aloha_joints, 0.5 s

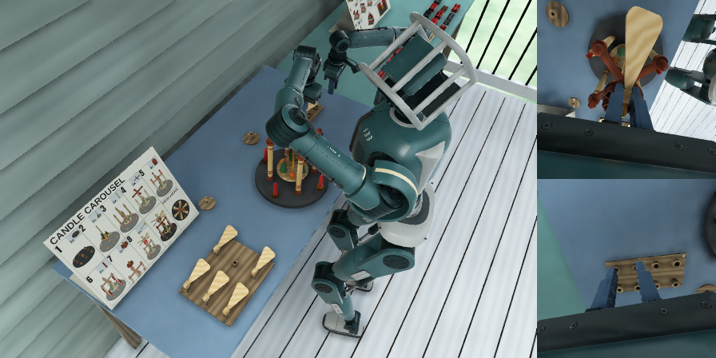R joints 97 95 -91 130 94 -96 44, 297 -382 183, 0 0 -100, 15 99 0, 28. L joints 123 2 -95 91 -58 88 -18, 348 -71 310, 0 4 -100, -97 25 1, 11. Torso joints 407. Base. Camera 120 934 1249, 20 -59 -78, -95 -32 0
[2.143, 0.032, -1.663, 1.590, -1.006, 1.539, -0.310, 0.10, 1.698, 1.655, -1.581, 2.277, 1.637, -1.669, 0.771, 0.25, 0.407, 0.000, 0.000, 0.000]

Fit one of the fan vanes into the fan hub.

[2.141, 0.033, -1.665, 1.595, -1.009, 1.534, -0.305, 0.19, 1.698, 1.656, -1.581, 2.277, 1.637, -1.669, 0.771, 0.25, 0.407, 0.000, 0.000, 0.000]
